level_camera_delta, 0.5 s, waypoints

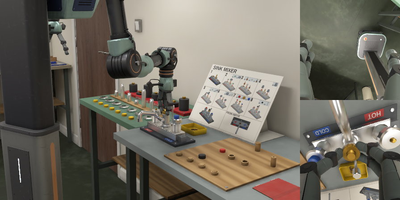R 66 424 1526, 0 100 0, -33 0 94, 20, tips 0 -19 144, 12 18 146, -12 19 146. L -475 209 1869, 0 100 0, 87 0 -50, 126, tips 0 75 145, 12 -74 147, -12 -74 147. Base. Camera 531, 0 24 97, 100 0 0

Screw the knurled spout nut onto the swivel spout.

R501500500500501500485t500530483i500477489m500474489 L500500500 B500500500
